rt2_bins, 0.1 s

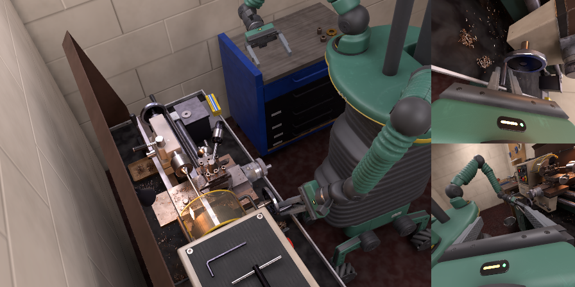R 364 -214 1141, 4 98 -19, 99 -6 -8, 110. L 544 219 883, 69 -44 -57, 6 -76 65, 18. Base. Camera 854 904 2068, -13 -66 -74, -93 34 -14

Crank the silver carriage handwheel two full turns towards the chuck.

0 128 128 128 128 128 128 0 129 118 126 128 128 128 255 128 128 128
